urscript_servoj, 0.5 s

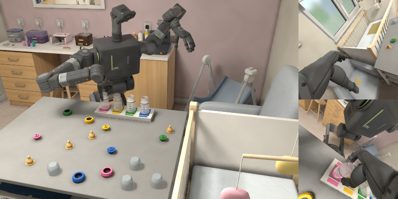R joints 84 59 -66 120 125 -96 -76, 311 -196 110, 0 -1 -100, -79 61 -1, 53, tips 14 12 124, 23 80 125, 6 79 125, -10 43 57, -22 41 51. L joints 20 129 27 125 103 -67 62, 401 288 347, 17 4 -98, -96 -20 -18, 96, tips 15 12 123, 21 -106 124, 4 -106 125, -13 -107 122, -28 -104 102. Torso joints 184. Base. Camera 1711 -570 848, -79 38 -47, 44 90 -2
servoj([1.4742, 1.0212, -1.1571, 2.1028, 2.1886, -1.6774, -1.3189]) # right
rq_move(114) # right
set_thumb([0.014, 0.012, 0.124]) # right
set_index([0.023, 0.080, 0.125]) # right
set_middle([0.006, 0.079, 0.125]) # right
set_ring([-0.010, 0.043, 0.057]) # right
set_little([-0.022, 0.041, 0.051]) # right
servoj([0.3414, 2.2537, 0.4702, 2.1901, 1.7905, -1.1768, 1.0905]) # left
rq_move(0) # left
set_thumb([0.015, 0.012, 0.123]) # left
set_index([0.021, -0.106, 0.124]) # left
set_middle([0.004, -0.106, 0.125]) # left
set_ring([-0.013, -0.107, 0.122]) # left
set_little([-0.028, -0.104, 0.102]) # left
set_torso([0.184])
set_base([0.000, 0.000, 0.0000])

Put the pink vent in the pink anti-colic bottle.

servoj([1.5608, 1.1929, -1.0899, 1.9879, 2.3054, -1.7958, -1.3351]) # right
rq_move(77) # right
set_thumb([0.015, 0.006, 0.124]) # right
set_index([0.023, 0.088, 0.125]) # right
set_middle([0.006, 0.087, 0.125]) # right
set_ring([-0.010, 0.041, 0.065]) # right
set_little([-0.022, 0.040, 0.057]) # right
servoj([0.3371, 2.2537, 0.4681, 2.1931, 1.7865, -1.1734, 1.0941]) # left
set_torso([0.186])
set_base([0.000, 0.000, 0.0003])
